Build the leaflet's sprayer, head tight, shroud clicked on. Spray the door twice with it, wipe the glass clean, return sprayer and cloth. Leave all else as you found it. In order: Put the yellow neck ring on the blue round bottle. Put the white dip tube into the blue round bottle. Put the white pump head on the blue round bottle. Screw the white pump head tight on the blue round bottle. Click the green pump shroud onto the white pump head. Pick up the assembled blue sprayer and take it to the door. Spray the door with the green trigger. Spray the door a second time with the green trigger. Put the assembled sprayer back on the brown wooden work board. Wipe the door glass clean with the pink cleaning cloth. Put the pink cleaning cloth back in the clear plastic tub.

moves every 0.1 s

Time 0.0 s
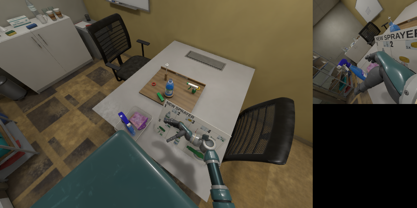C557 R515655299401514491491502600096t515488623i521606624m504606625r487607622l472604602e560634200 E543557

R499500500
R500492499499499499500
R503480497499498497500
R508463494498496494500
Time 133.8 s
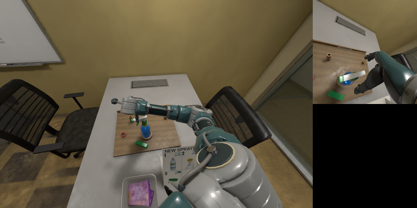C547 R476642354501600503536496593096t515492624i524602625m506604626r490540566l479539560e548606321 E461547

R494500470503500500500t500516501i500486501m500489500
R493500468504500500500t500511500i500488500m500489500e496495504
R492500467504499500500t500510500i500489500m500489500e494471521
R493500466503499500500t500512500i500489500m500488500e488452532
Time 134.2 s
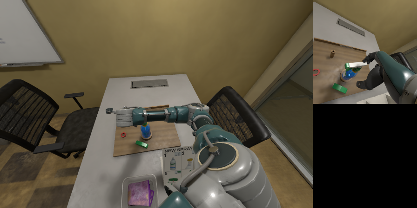C547 R473642342501600509535491593064t515508625i524585626m506590626r490540566l479539560e546604323 E461547

R494500465503500499500t500513500i500489500m500488500e479448532
R494500464503500499500i500495500m500488500e470449527
R494504463503500499500t500502500i500495500m500495500e463457520
R495511464503500499500t500502500i500496500m500495500e460470512
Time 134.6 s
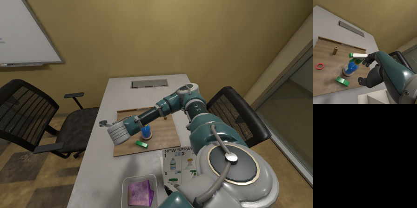C547 R471643330501599514534487593044t515518625i524578626m506578626r490540566l479539560e534585334 E461547

R496523472t500503499m500498499e465484505
R498535486t501514498i499493499m500493498r500500498l500501498e478500499
R500544496t500503499i500498499m500498499r500500499l500501500e489513495
R501547500500500500500t500497501i500501500m500499501r500500501l500500501e495521493
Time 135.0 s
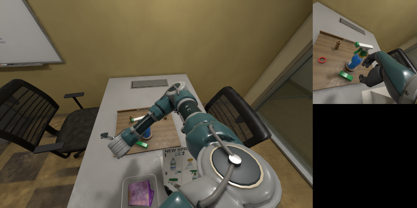C547 R470658323502599515534485593032t515525623i523571625m506573624r490540565l479540559e524584334 E461547

R501546501r500500501e499525491
R501544501
R501540502
R502536504
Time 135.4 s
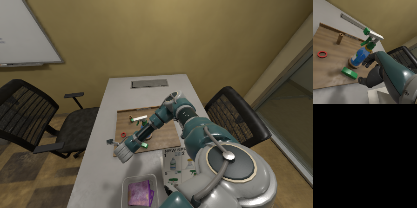C547 R470673324502599516534485593039t515519625i524574625m506574626r490540566l479539560e523593330 E461547

R502532505
R503530506e498511494
R502528506e497509495
R502526505e497509495
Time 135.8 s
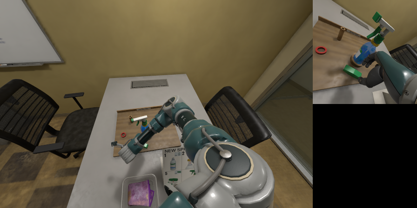C547 R471688327502599516534485593040t515519625i524574625m506574626r490540566l479539560e522598328 E461547

R502519503
R501511501
R500504500
hold
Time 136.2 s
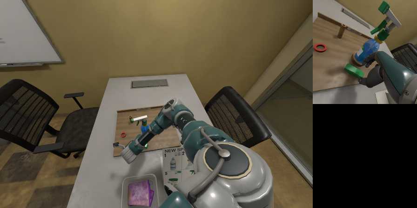C547 R472692328502599516534485593040t515519625i524574625m506574626r490540566l479539560e522601326 E461547

hold
hold
hold
hold
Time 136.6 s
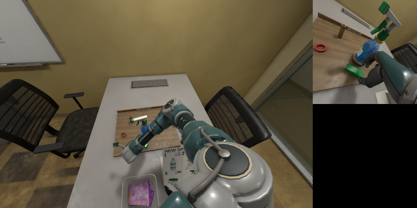C547 R472692328502599516534485593040t515519625i524574625m506574626r490540566l479539560e522601326 E461547

R500500499
R501504501
R501509504
R502515507
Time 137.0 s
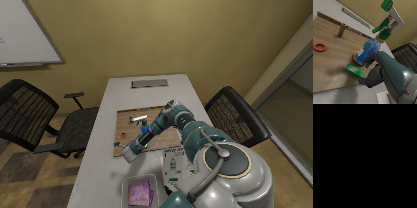C547 R472694330502599516534485593040t515519625i524574625m506574626r490540566l479539560e522601326 E461547

R502519509501501501500
R502521508
R501520506e495507494
R501519503
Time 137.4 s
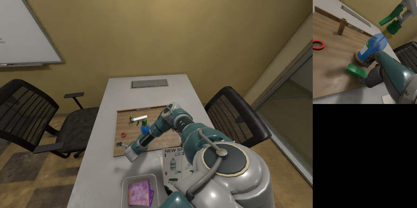C547 R473702333501599516535484592040t515519625i524574625m506574626r490540566l479539560e521605324 E461547

R501517501
R501515499
R500512499
R500508499
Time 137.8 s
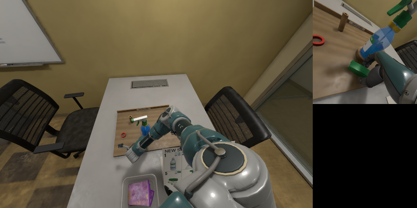C547 R473709334501599516535484592040t515519625i524574625m506574626r490540566l479539560e519608321 E461547

R499504499
hold
hold
hold
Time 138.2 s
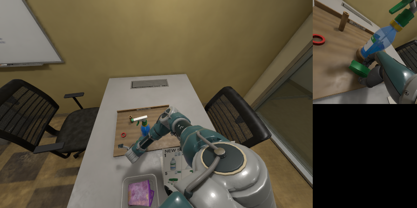C547 R473710334501599516535484592040t515519625i524574625m506574626r490540566l479539560e519609320 E461547

Rt500505500i500497500m500497500
Rt500507500i500495500m500494500
Rt500507500i500495500
Rt500506500i500495500m500494500
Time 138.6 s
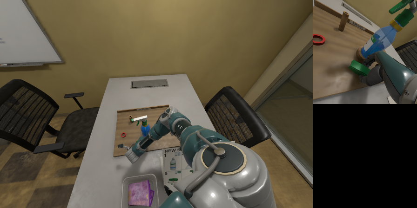C547 R473710334501599516535484592028t515526625i524569625m506569626r490540566l479539560e519609320 E461547

Rt500506500i500495500m500494500
Rt500506500i500495500m500494500
Rt500502499i500499500m500498499
Rt501514495i499494498m500493496r500500499l500500498
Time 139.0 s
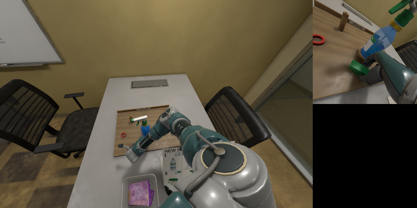C547 R473710334501599516535484592024t515527625i524566626m506566626r490540566l479539560e519609320 E461547

Rt503527490i498488496m500487494r500500497
Rt504536484i498483494m499483492l501500497
Rr500500497l501501497
Rr500500497
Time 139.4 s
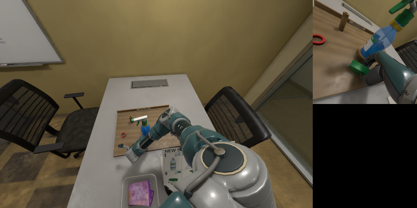C547 R473710334501599516535484592020t516530624i524566625m505565625r490540563l479540556e519609320 E461547

Rt503534485r500500497l501500498
Ri498483494m500483493r500500497l500500498
hold
Rr500501497l500500498
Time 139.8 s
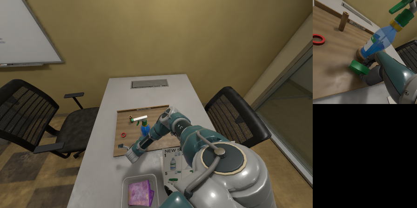C547 R473710334501599516535484592020t515530624i524566625m506565625r490540560l479540554e519609320 E461547

R500497498
R500492496r500501498l500501498
R498482493
R497470488r499501498e503486511
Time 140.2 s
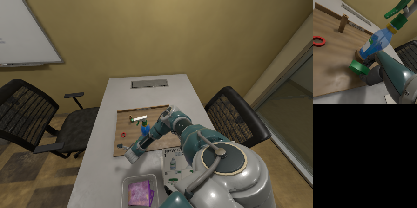C547 R473705332501599516535484592020t515530624i524566625m506565625r490541557l478541552e520608321 E461547

R498457485e506480515
R504447484500499499500r500501499l500501499e512475517
R510439486501498499500e519471518
R514434489501496499500r500502499e522468518
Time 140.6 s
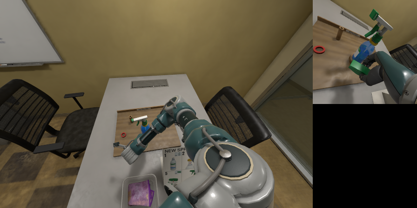C547 R475683326501599517533484593020t515530624i524566625m506565625r490542556l478542551e524598328 E461547

R515432492502495499500e524466517
R515431494502493499500e525464515
R513431498504491498500e525461514
R512432504505487498500e529458511
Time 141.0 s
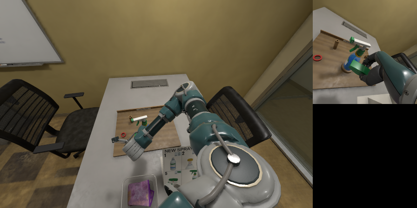C547 R480656325500598521522480595020t515530624i524566625m506565625r490543556l478542551e534584334 E461547

R508437515506483497500e534455508
R503445527508478497500e540454503
R495461539510474497500e542459498
R489480547510473497500
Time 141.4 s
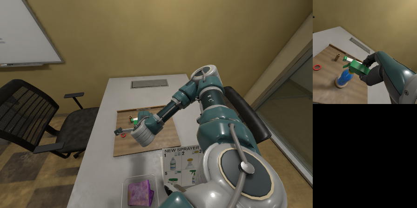C547 R480636338496595531491469595020t515530624i524566625m506565625r490543556l478542551e548566336 E461547

R488498544509477497500
R490511532506484498500e521504493
R494515516503491499500e511511495
R497512505
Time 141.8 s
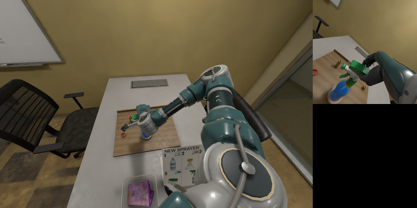C547 R476640350492593536472463589020t515530624i524566625m506565625r490543556l478542551e556565334 E461547

R499506500
hold
hold
R500500498
